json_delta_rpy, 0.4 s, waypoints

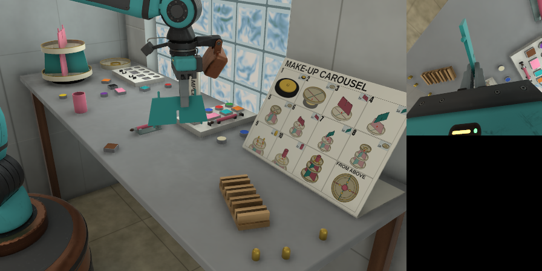R 296 -569 180, 0 -1 -100, 73 69 -1, 5. Base. Camera -443 -1094 516, 76 48 -43, 54 -84 0

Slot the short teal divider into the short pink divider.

{"arm": {"position": {"x": 65.3, "y": 153.8, "z": 33.4}, "rotation": {"roll": 0.7, "pitch": -0.1, "yaw": -0.5}, "grip": 0.00}, "base": {"forward": 0.0, "left": -0.1, "turn_left": 0.0}}
